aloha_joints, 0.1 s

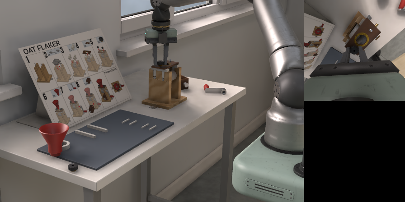R joints 51 47 56 78 -39 75 -127, 605 -193 169, 0 0 -100, -73 -69 0, 26. Torso joints 515. Camera -352 1343 647, 51 -79 -33, -84 -55 1
[0.885, 0.823, 0.972, 1.358, -0.677, 1.310, -2.221, 0.24, 0.515]

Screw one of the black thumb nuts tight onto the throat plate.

[0.842, 0.781, 0.873, 1.357, -0.598, 1.279, -1.838, 0.16, 0.515]
